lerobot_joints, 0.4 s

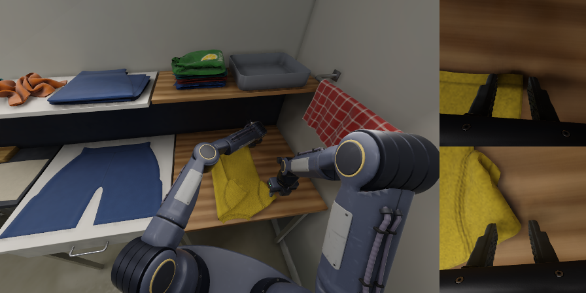R joints -29 43 -27 108 -2 31 -12, 456 -143 798, 7 3 -100, 37 -93 0, 37. L joints -7 88 49 31 -95 68 63, 750 27 790, 44 17 -88, 37 -93 0, 36. Torso joints 455. Base. Head 14 46. Camera 52 20 1470, 67 17 -72, 25 -97 0
{"right_j1.pos": -28.7, "right_j2.pos": 42.9, "right_j3.pos": -26.8, "right_j4.pos": 108.0, "right_j5.pos": -1.8, "right_j6.pos": 31.1, "right_j7.pos": -12.3, "right_grip.pos": 34, "left_j1.pos": -7.0, "left_j2.pos": 88.4, "left_j3.pos": 48.7, "left_j4.pos": 30.9, "left_j5.pos": -94.6, "left_j6.pos": 68.1, "left_j7.pos": 63.0, "left_grip.pos": 33, "t1.pos": 454.6, "forward.pos": 0.0, "left.pos": 0.0, "turn_left.pos": 0.0, "pan.pos": 14.4, "tilt.pos": 45.7}

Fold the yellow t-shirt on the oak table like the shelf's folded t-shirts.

{"right_j1.pos": -28.4, "right_j2.pos": 43.4, "right_j3.pos": -26.6, "right_j4.pos": 108.3, "right_j5.pos": -1.7, "right_j6.pos": 30.2, "right_j7.pos": -12.3, "right_grip.pos": 34, "left_j1.pos": -7.3, "left_j2.pos": 88.8, "left_j3.pos": 48.7, "left_j4.pos": 29.8, "left_j5.pos": -94.5, "left_j6.pos": 67.9, "left_j7.pos": 62.4, "left_grip.pos": 33, "t1.pos": 454.6, "forward.pos": 0.0, "left.pos": 0.0, "turn_left.pos": 0.0, "pan.pos": 14.2, "tilt.pos": 45.8}
